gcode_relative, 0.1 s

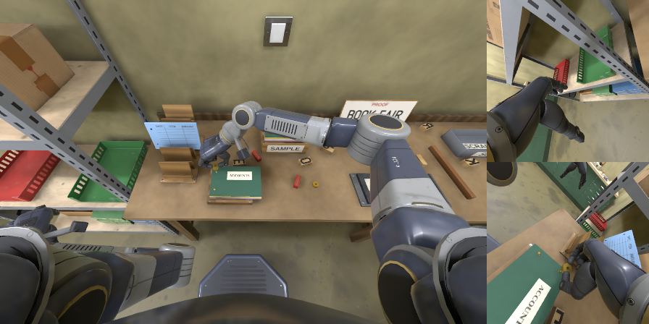R 444 100 91, 0 0 -100, -16 99 0, 8, tips 18 30 107, 18 61 109, 6 45 63, -10 42 56, -22 42 51. L 227 544 85, -7 34 -94, -85 -51 -13, 96, tips 15 12 123, 21 -106 124, 4 -106 125, -13 -107 122, -28 -104 102. Base. Head 0 56. Camera 104 1 627, 56 0 -83, 0 -100 0

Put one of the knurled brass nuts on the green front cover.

T1 G91 G1 X0.9 Y0.8 Z-7.8 A0.0 B0.0 C0.0 S0.0
